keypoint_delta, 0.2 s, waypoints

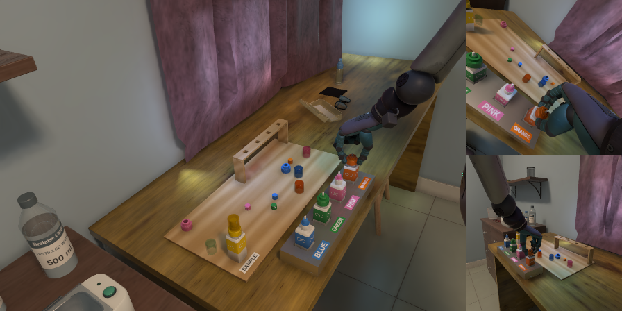R 261 534 776, 0 100 0, -86 0 51, 21, tips 15 28 125, 24 63 126, 7 64 125, -10 40 64, -21 39 57. Base. Camera 635, -5 54 84, 100 9 0

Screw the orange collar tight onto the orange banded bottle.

R499499501483501502517501495t501515495i499491497m499493497r500500497l501501497 B500500500
